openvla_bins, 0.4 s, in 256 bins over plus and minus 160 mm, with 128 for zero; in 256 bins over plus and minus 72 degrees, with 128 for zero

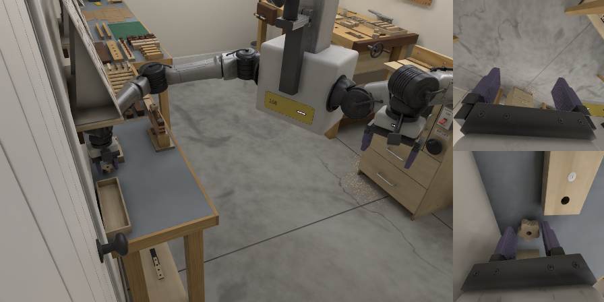R -426 57 1194, -3 81 59, 84 -30 45, 46. L 390 3 810, -2 81 59, -76 -40 52, 94. Base. Camera 784, 2 -81 -59

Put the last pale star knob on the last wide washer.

128 128 128 128 128 128 0 128 128 128 128 128 128 255 128 128 128
